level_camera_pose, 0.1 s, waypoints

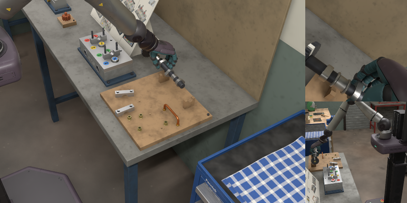R 63 863 1122, 6 100 4, 85 -7 52, 20, tips 16 30 124, 21 67 126, 4 62 126, -12 63 121, -28 60 109. Base. Camera 971, 2 69 73, 100 -3 0
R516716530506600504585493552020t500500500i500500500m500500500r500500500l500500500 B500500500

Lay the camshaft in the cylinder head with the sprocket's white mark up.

R501708543506600504585493552005t500525490i500486495m500492496r501498499
